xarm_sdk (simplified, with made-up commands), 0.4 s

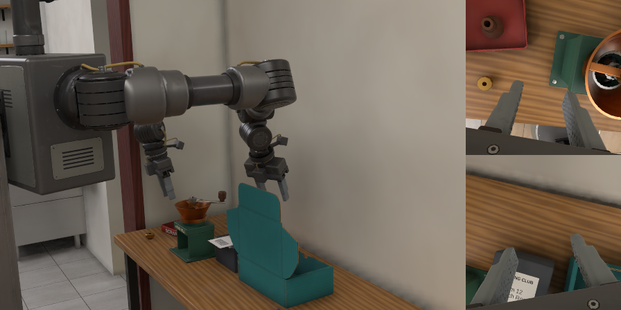R 668 -135 199, 41 9 -91, 20 -98 0, 60. L 548 203 169, 18 -11 -98, -33 -94 5, 45. Base. Camera -558 -1293 664, 67 72 -20, 73 -68 -4
right.set_servo_cartesian([667.9, -134.5, 199.0, -179.9, -25.1, 11.8])
right.set_gripper_position(466)
left.set_servo_cartesian([548.4, 202.7, 169.3, 177.1, -12.2, -18.4])
left.set_gripper_position(348)
base.move(0.0, 0.0, 0.0)

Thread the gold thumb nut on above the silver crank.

right.set_servo_cartesian([667.9, -134.1, 199.2, -179.9, -25.1, 11.8])
left.set_servo_cartesian([544.6, 265.3, 130.9, 177.5, -5.9, -2.6])
